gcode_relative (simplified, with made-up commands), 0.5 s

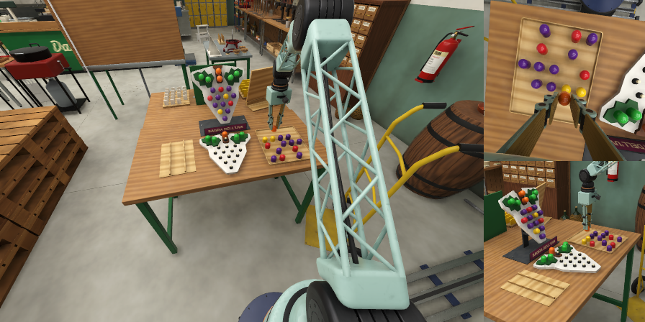R 973 -241 938, 0 -1 -100, 0 100 -1, 33. Camera 60 191 1591, 69 -17 -70, -23 -97 0

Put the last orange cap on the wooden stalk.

G91 G1 X13.8 Y114.7 Z-0.1 A0.0 B0.0 C0.0 S0.0
